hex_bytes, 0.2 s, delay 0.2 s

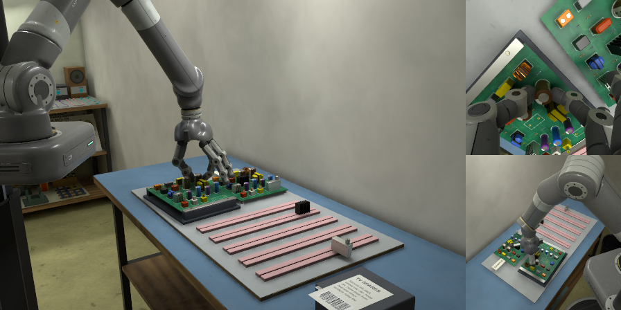R -120 428 1334, 4 100 0, 97 -4 -22, 18, tips 0 -22 174, 30 95 176, 0 19 177, -30 95 176. Base. Camera 1301, -1 27 96, 100 3 0

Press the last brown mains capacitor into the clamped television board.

7FF80E7E9800800800D918007F4803800800800800800800800800800800800800
